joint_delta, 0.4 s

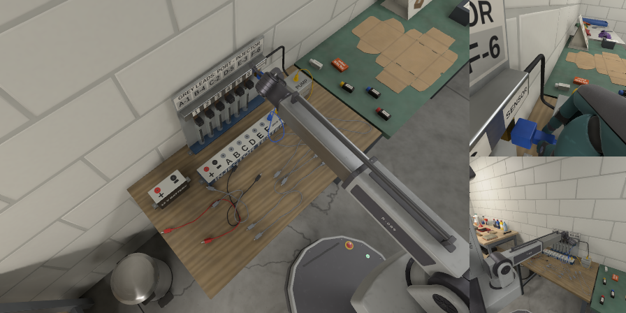R joints -6 88 293 -41 -62 109, 949 -7 1002, 51 9 -85, 16 -99 0, 0, tips 13 42 121, 15 64 122, 7 33 70, -8 29 64, -17 31 57. Torso joints 696. Base. Camera 305 491 1949, 38 -20 -90, -50 -87 -2

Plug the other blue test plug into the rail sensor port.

R504503494505505492501t500499500i500501500m500499500l500500501 B500500500
